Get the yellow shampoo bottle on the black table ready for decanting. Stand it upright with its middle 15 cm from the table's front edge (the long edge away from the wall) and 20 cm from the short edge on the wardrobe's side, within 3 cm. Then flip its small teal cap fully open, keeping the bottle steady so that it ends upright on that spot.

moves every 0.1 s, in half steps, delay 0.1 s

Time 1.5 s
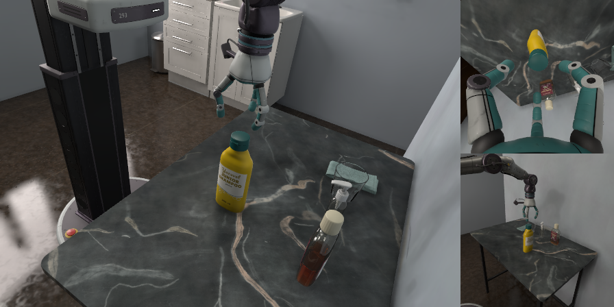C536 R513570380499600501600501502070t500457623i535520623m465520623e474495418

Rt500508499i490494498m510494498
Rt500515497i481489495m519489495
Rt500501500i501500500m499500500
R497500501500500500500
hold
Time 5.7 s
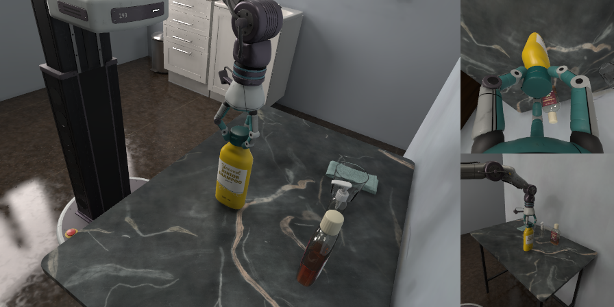C536 R512582380500600500600500502035t500477622i521512623m478513623e475504417

R441468461500454500500t500516493i480488489m522487488
R427486448500448500500t500517493i477487488m524486487
R420496443500444500500t500517492
R418498444500444500500
R418498444500444500500i478488488
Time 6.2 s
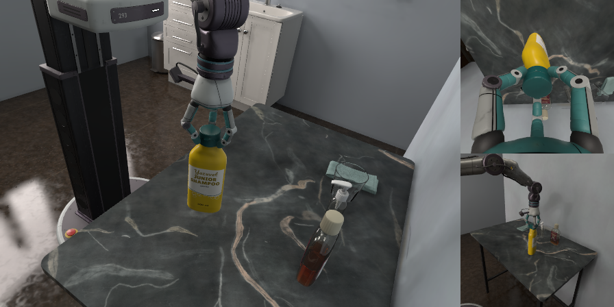C536 R495577368500600500589500546034t500477622i520512623m478513623e466496411

R421500447500444500500
R435514458500450500500
R455528469500460500500
R476534485500472500500
R491530496498482499500
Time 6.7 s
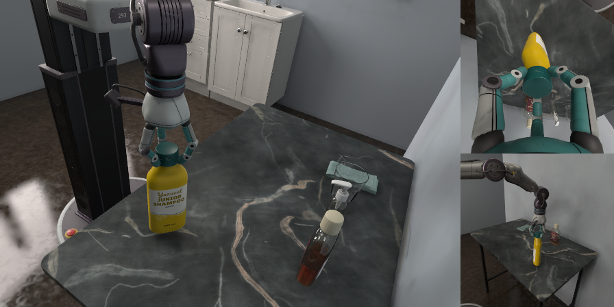C536 R478582356500600501560500580034t500477622i520512623m478513623e456501403

R497522501
R499512502
R499504502500500500500
hold
hold
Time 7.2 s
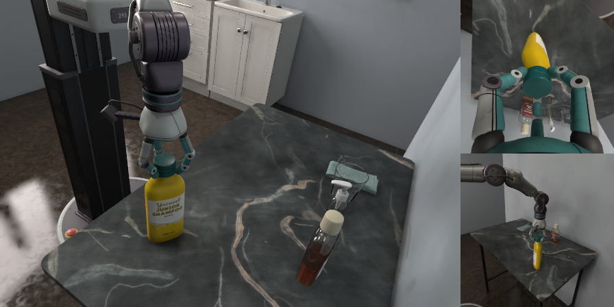C536 R478587356500600500555500583034t500477622i520512623m478513623e455506403

hold
R499500502t500509497i488494495m513492495
Rt500500501i499500500m501500500
Rt500498500i502501500m498501500
Rt500496500i503502500m496502500
Rt500496499i503502500
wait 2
Rt500499500i502501500
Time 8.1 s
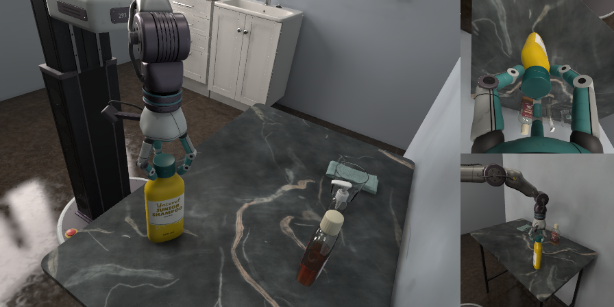C536 R478587356500600500555500583044t500471622i524514623m474515623e455506403

R497492501t500499501i502501500
R497480501t500498501
R497476501
R499478502m499500500
R499486502
R499494502
